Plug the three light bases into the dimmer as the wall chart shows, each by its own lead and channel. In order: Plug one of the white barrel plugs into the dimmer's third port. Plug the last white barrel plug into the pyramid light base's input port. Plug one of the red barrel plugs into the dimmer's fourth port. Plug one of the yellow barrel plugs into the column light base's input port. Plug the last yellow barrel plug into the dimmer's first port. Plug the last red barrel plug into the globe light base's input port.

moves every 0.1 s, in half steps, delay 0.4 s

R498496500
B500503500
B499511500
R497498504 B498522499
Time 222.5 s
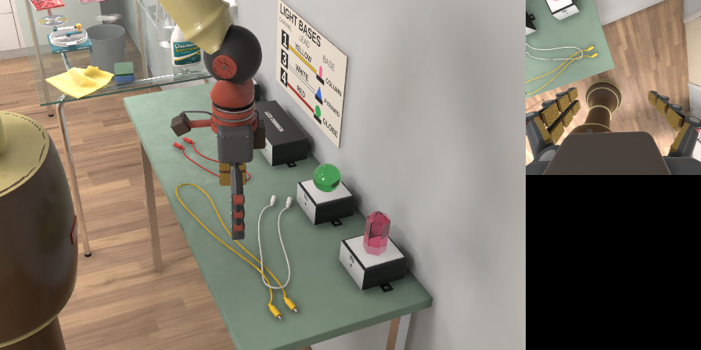C535 R489666458499600500509500400132e419521476

B497533499
B497543499
B497551499
B496557498
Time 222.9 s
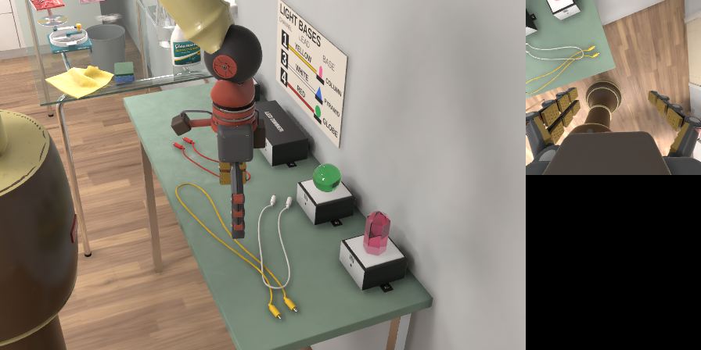C535 R489667461499600501509501400132e418521480

B495560498
B495561499
B496559499
B496555499
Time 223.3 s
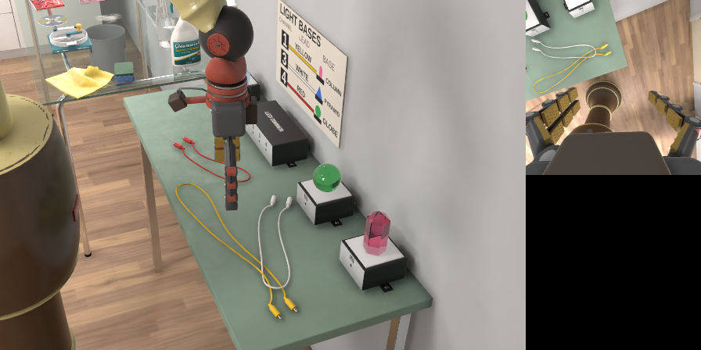C535 R485666482499600500509500400132e415521500

B496549499
B497542499
B498532499
B499520499
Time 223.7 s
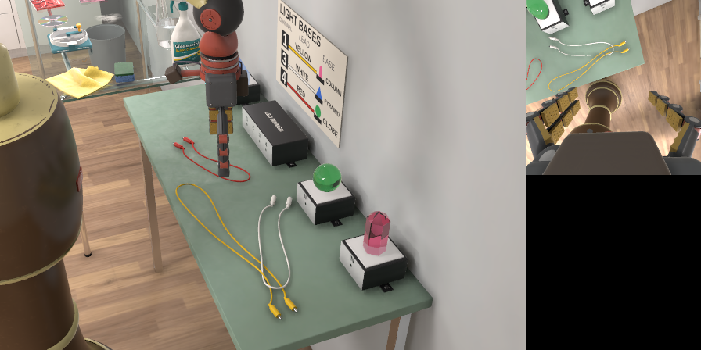C535 R481666506499600500508500400132e411521523

B499509500
hold
hold
R496496501
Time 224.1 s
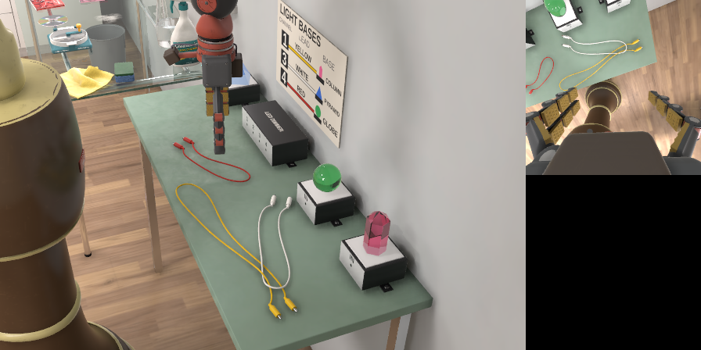C535 R479666519499600500508500400132e409521537

hold
hold
hold
hold
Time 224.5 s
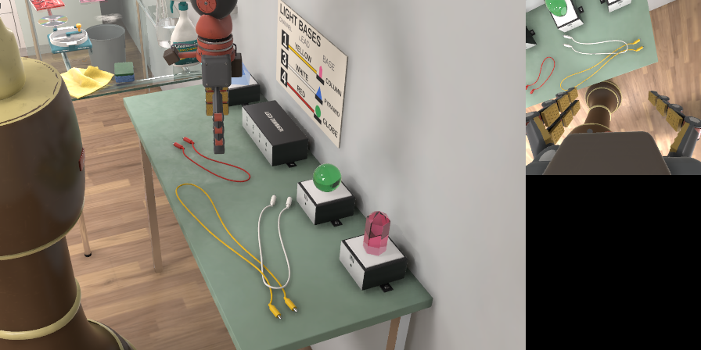C535 R479666519499600500508500400132e408521538

hold
R507514517500490500460
R520532540498476500460
R536556565498462500460
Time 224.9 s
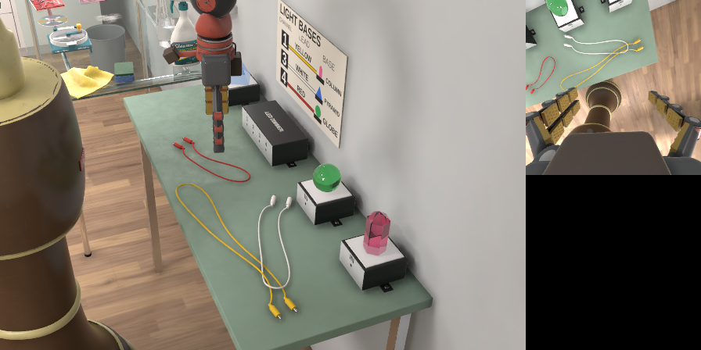C535 R479666519499600500508500400132e408521538

R547570581496452497500
R550580591498446498460
R551582596499444496460
R551582596499444496460
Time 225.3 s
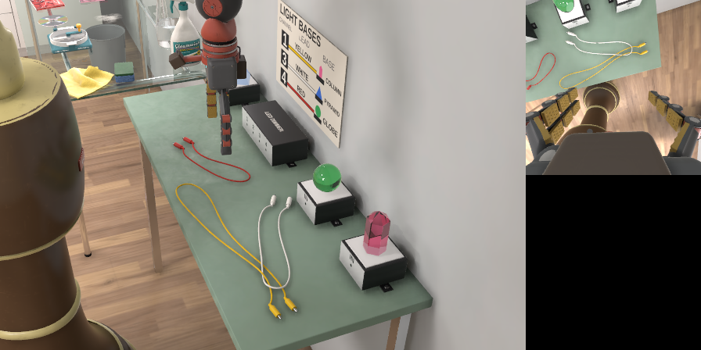C535 R483673526499600499523499403131e415525540

R549582593499444496460
R551582594499444494460
R552586592501446494460
R548590587501448494460
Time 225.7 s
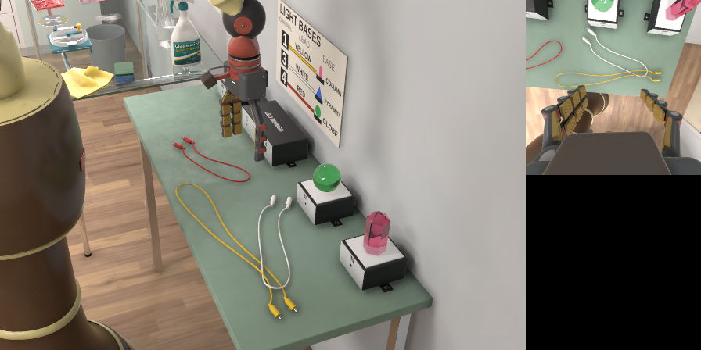C535 R494691545500600497559497419099e430537549

R547594581501450494460
R542592574501454494460
R536586563501460496500
R527564547501470496500
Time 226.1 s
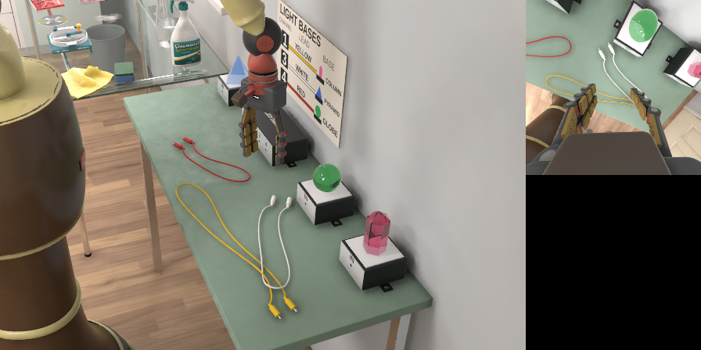C535 R505709564503600496585496447062e442553560

R517542529503480496500
R510520514503488496500
R503508505
hold
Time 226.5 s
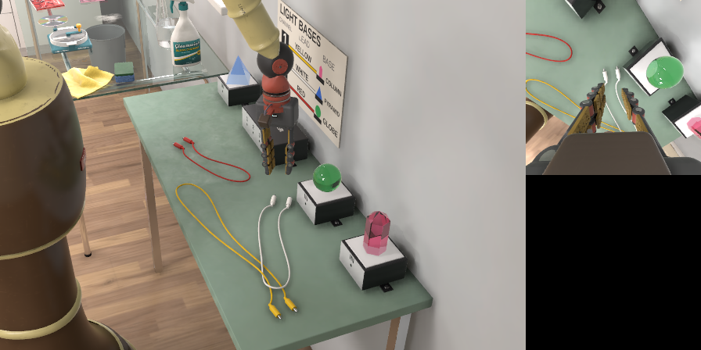C535 R513728578505600497596494474026e451570569

hold
hold
hold
hold
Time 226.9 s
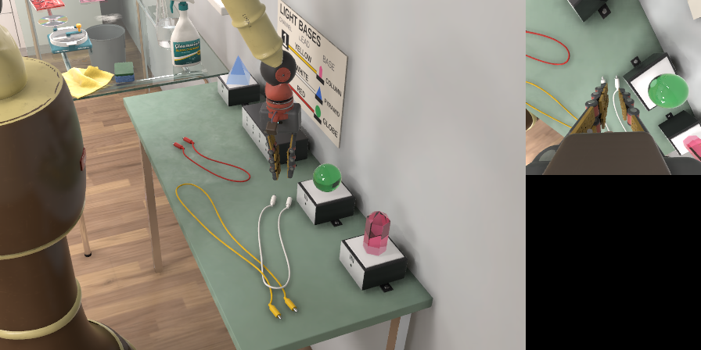C535 R514731580506600498597493479022e452574570

R496494497
hold
R496494497
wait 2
R503516492500498498500
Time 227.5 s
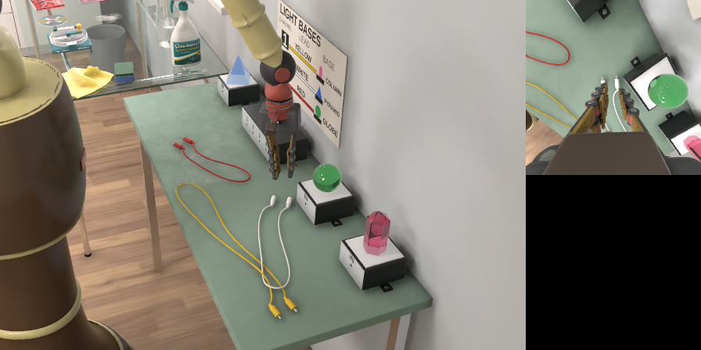C535 R514731580507600499597493479022e452573570

R506538489499496496500
R509558483499496494500
R513564482499496494500
R509558483499498494500
R506548491
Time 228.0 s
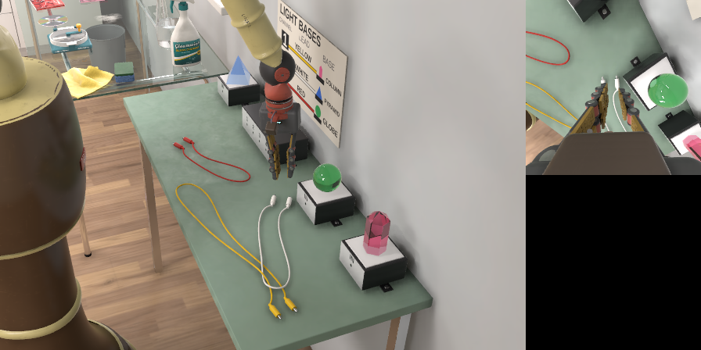C535 R515733579507600499598492480022e453576570

R501536496501498496500
R498528498
R498514498
hold
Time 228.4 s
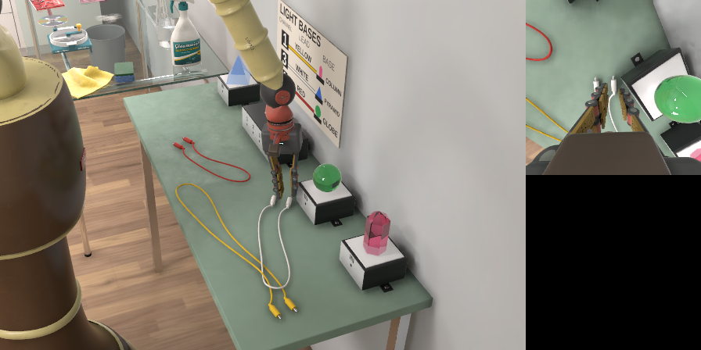C535 R517746576511599498598489482022e456587569

R500498498500500500478
R498498498
hold
hold
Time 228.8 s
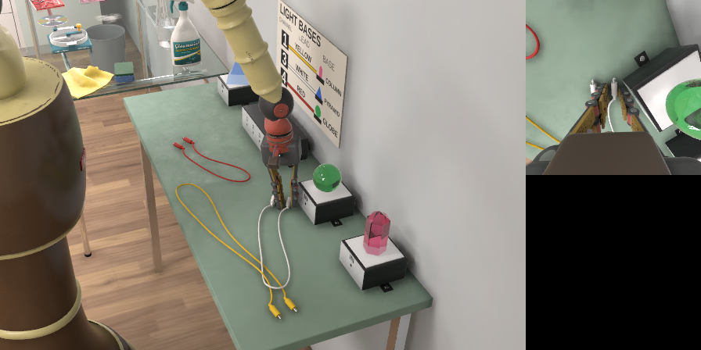C535 R517751576512599498598488482022e457591569

hold
hold
hold
hold
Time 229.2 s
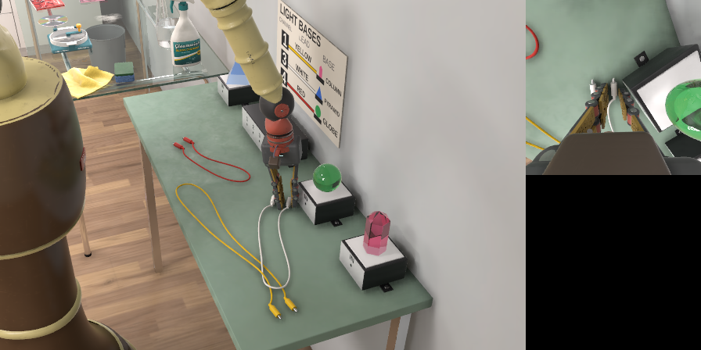C535 R517751576511599498598489482021e457591569

hold
hold
R486476502500508498500
R468456507500516500500
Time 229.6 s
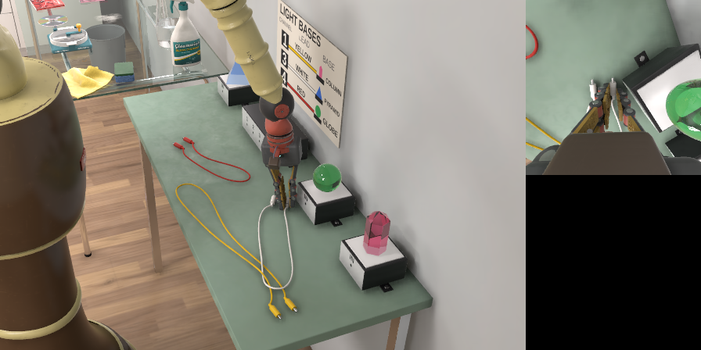C535 R517752576511599498598489482012e457591569

R449438524500526500500
R436438544501536504500
R437454575501542504500
R441480600503544507500
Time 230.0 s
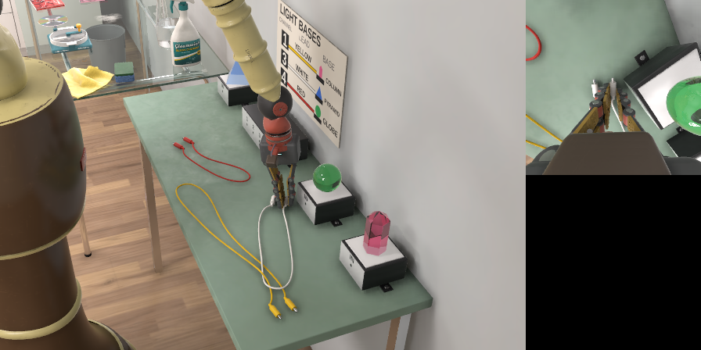C535 R515748577512599498597488477011e455586570

R442498614505544509500
R448498617505542507500
R446496617507542507500
R444496616507542505500
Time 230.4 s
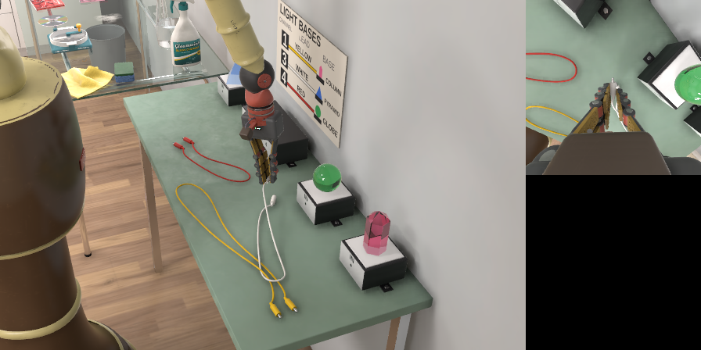C535 R502739591509599495587490451011e448577580

R444496614509542506500
R449498609509542506500
R468508592507538505500
R488520571506534503500
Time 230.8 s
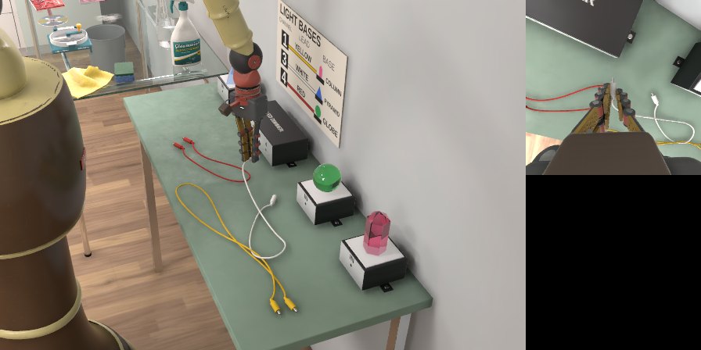C535 R491739615503600496568495427011e442577595

R507526542504526503500
R515524519504516501500
R513514504502508498500
R506506499502504498500
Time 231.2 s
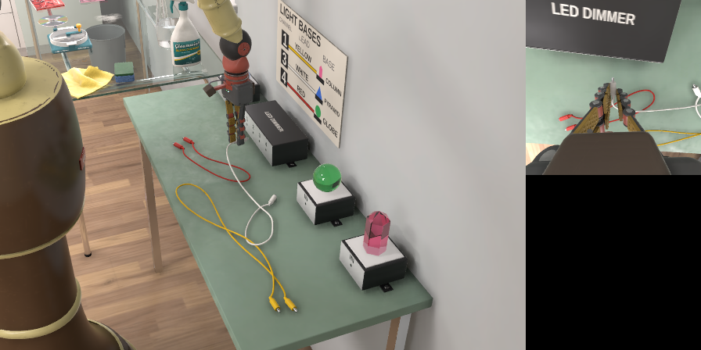C535 R485741635500600499546499411011e439581605

hold
hold
hold
hold
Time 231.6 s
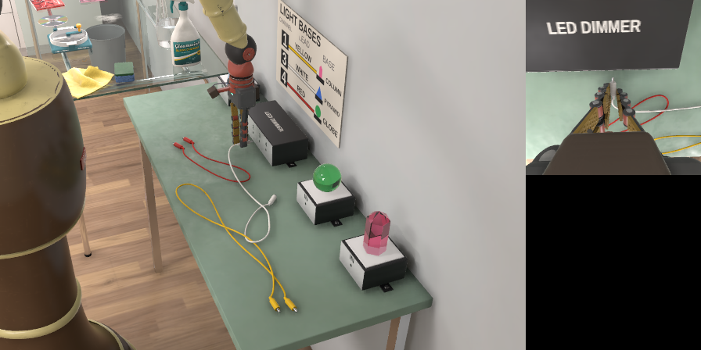C535 R487745638500600500539500408011e440586607

R510496500
R522496502500502500500
R524496502
R518498503
